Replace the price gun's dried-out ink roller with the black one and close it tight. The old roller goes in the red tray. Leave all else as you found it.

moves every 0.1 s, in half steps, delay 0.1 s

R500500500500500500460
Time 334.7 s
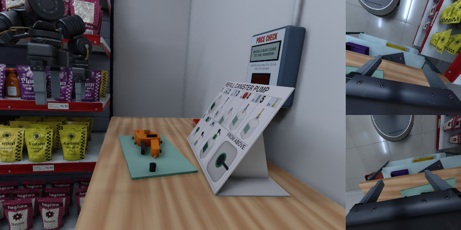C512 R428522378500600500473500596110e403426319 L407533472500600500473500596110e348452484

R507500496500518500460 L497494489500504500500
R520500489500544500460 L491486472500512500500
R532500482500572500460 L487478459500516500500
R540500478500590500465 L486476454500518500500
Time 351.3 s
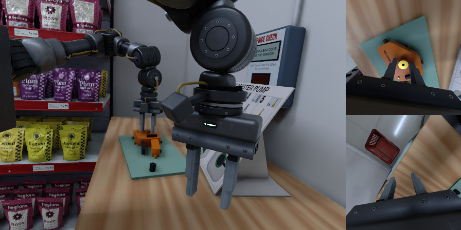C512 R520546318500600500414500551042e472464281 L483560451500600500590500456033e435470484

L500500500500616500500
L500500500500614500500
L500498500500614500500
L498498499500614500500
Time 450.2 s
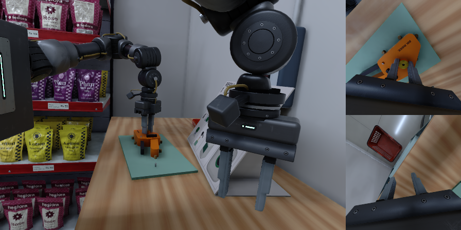C512 R532545318500600500414500551042e484464281 L483561450500600500572500569024e440474490

L499506502500618500500
L499506502500620500500
L501506502500620500500
L501506502500618500500e504496495
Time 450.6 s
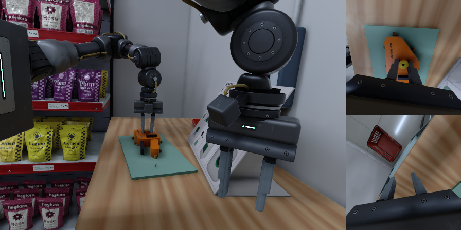C512 R532545318500600500414500551042e484464281 L483561450500600500600500506024e440473489

L501506502500620500500
L501506502500620500500
L502506501500620500500e503496497
L502506501500620500500
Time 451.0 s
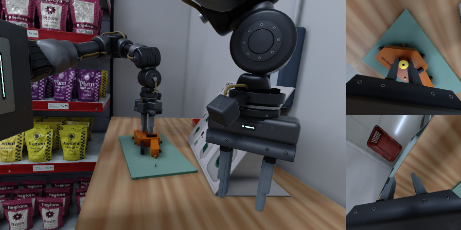C512 R532545318500600500414500551042e484464281 L482561450500600500574500432024e440473489

L502506501500620500500
L502506501500618500500e501494496
L502506501500604500500
L502506501500588500500
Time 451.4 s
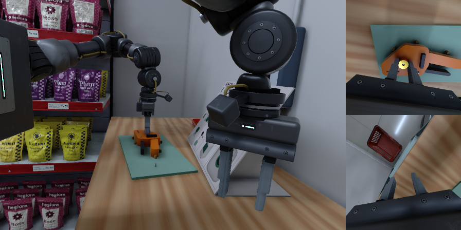C512 R532545318500600500414500551042e484464281 L482561451500600500502500400024e440472489

L502506501500578500500
L502506501500576500500
L502506499500576500500
L502506499500576500500e506496495
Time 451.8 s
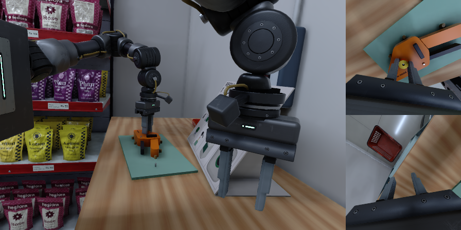C512 R532545318500600500414500551042e484464281 L482561451500600500449500414024e440471489

L502506499500576500500
L502506499500576500500
L502506499500576500500
L502506499500576500500
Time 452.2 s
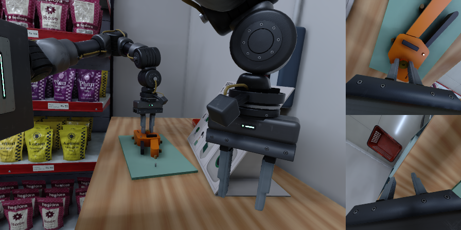C512 R532545318500600500414500551042e484464281 L482561451500600500413500451024e440470489

L502506499500576500500e503496497
L501506498500576500500
L501506498500576500500
L501506498500574500500
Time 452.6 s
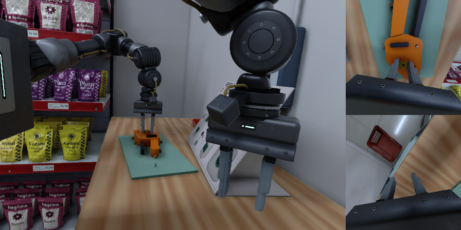C512 R532545318500600500414500551042e484464281 L483561451500600500400500499024e440470488

L501506498500558500500
L501506498500540500500e501496498
L502506501500530500500
L502506501500526500500
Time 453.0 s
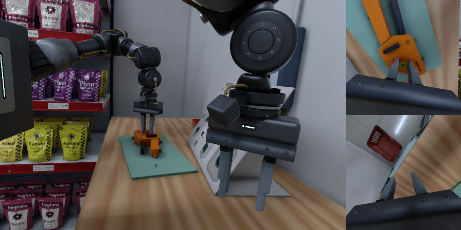C512 R532545318500600500414500551042e484464281 L483561450500600501408500538023e441469488

L502506501500524500500
L502504501499528502500
L502504501499546502500
L500500500500492500500
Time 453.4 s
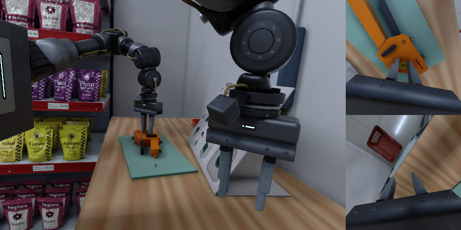C512 R532545318500600500414500551042e484464281 L483561451500600501415500553023e441469488

hold
hold
hold
hold
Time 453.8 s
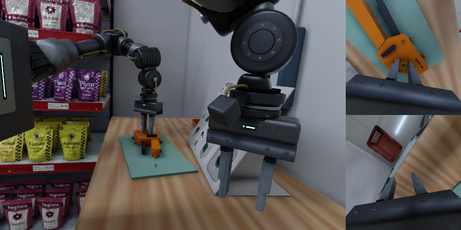C512 R532545318500600500414500551042e484464281 L483561451500600501414500551023e441470488

L500500500500498500522
hold
hold
hold
L500500500
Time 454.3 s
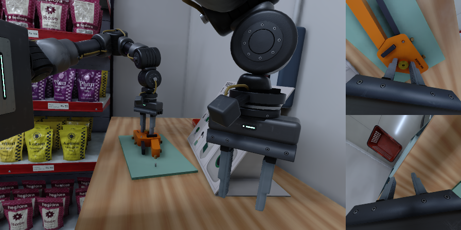C512 R533545318500600500414500551042e484464281 L483561451500600501414500551045e441470488

hold
L500488500
L500462500
L500436500e483464495
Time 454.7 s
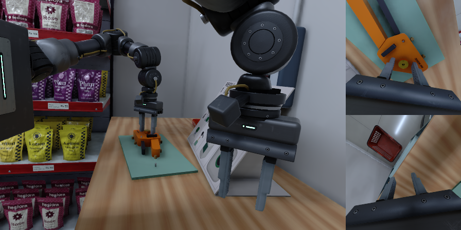C512 R533546318500600500414500551042e484464281 L483558451500600501414499550045e440468488

L501416498e477454493
L499414498e477456493
L499426498e481464492
L500446500
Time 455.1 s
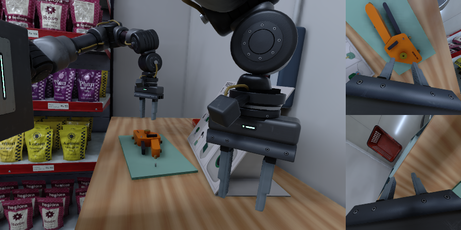C512 R532545318500600500414500551042e484464281 L483544450500600500414500550045e436462487

L502472501
L500490500
L500498500
hold
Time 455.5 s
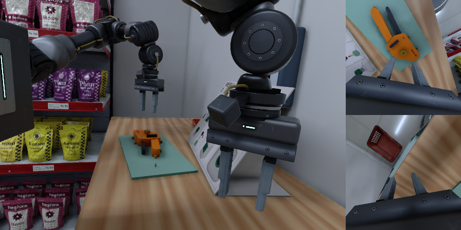C512 R533545318500600500414500551042e484464281 L483539450500600501414500550045e435458486

hold
hold
hold
hold
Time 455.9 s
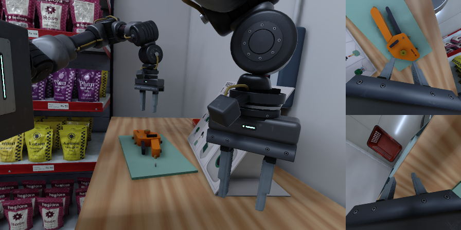C512 R533545318500600500414500551042e484464281 L483539451500600501414500550045e435458486

hold
hold
hold
hold
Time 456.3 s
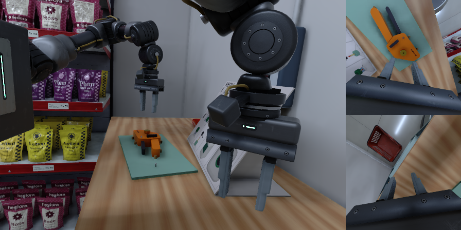C512 R533545318500600500414500551042e484464281 L483539451500600501414500550045e435458486

done
